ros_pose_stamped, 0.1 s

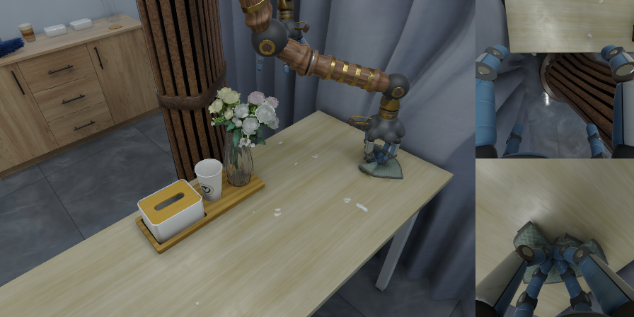R 591 -131 28, 0 0 -100, 71 70 0, 6, tips 0 -11 179, 8 -1 178, -2 14 179, -16 0 179. L 224 191 223, 6 -29 -96, 11 -95 29, 195, tips 0 110 179, 110 0 179, 0 -110 179, -110 0 179. Base. Camera 352 -1127 806, -21 75 -63, 97 22 -6
right_pose: {position: {x: 0.5915, y: -0.1314, z: 0.0282}, orientation: {x: 0.384, y: 0.923, z: -0.002, w: 0.000}}
right_gripper: {position: 0.0060}
right_thumb: {thumb_x: 0.0000, thumb_y: -0.0113, thumb_z: 0.1791}
right_index: {index_x: 0.0080, index_y: -0.0008, index_z: 0.1777}
right_middle: {middle_x: -0.0022, middle_y: 0.0143, middle_z: 0.1795}
right_ring: {ring_x: -0.0163, ring_y: 0.0002, ring_z: 0.1787}
left_pose: {position: {x: 0.2241, y: 0.1905, z: 0.2228}, orientation: {x: 0.987, y: 0.057, z: 0.023, w: 0.146}}
left_gripper: {position: 0.1954}
left_thumb: {thumb_x: 0.0000, thumb_y: 0.1098, thumb_z: 0.1788}
left_index: {index_x: 0.1098, index_y: 0.0000, index_z: 0.1788}
left_middle: {middle_x: 0.0000, middle_y: -0.1098, middle_z: 0.1788}
left_ring: {ring_x: -0.1098, ring_y: 0.0000, ring_z: 0.1788}
base: {forward: 0.0000, left: 0.0000, turn_left: 0.000}

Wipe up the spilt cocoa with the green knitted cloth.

right_pose: {position: {x: 0.6030, y: -0.1010, z: 0.0231}, orientation: {x: 0.384, y: 0.923, z: 0.000, w: 0.000}}
right_gripper: {position: 0.0000}
right_thumb: {thumb_x: 0.0000, thumb_y: 0.0175, thumb_z: 0.1584}
right_index: {index_x: -0.0290, index_y: -0.0004, index_z: 0.1463}
right_middle: {middle_x: -0.0001, middle_y: -0.0274, middle_z: 0.1462}
right_ring: {ring_x: 0.0241, ring_y: 0.0005, ring_z: 0.1478}
left_pose: {position: {x: 0.2255, y: 0.1909, z: 0.2225}, orientation: {x: 0.987, y: 0.057, z: 0.023, w: 0.146}}
base: {forward: 0.0001, left: 0.0000, turn_left: 0.000}
